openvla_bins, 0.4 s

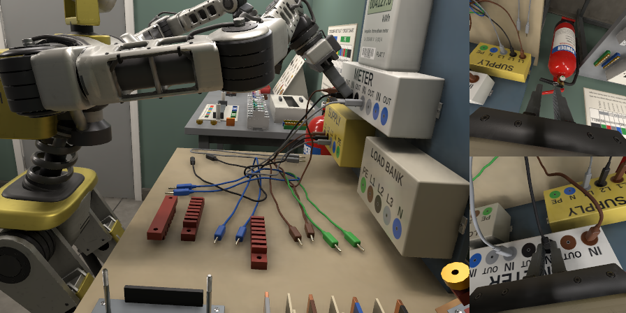R 237 -143 774, 65 73 22, 3 -31 95, 12. L 124 -285 1060, 61 76 24, 4 -32 95, 21. Base. Camera 334, 4 -95 -32

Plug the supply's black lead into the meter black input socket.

120 128 128 128 128 128 1 128 128 128 128 128 128 48 128 128 128
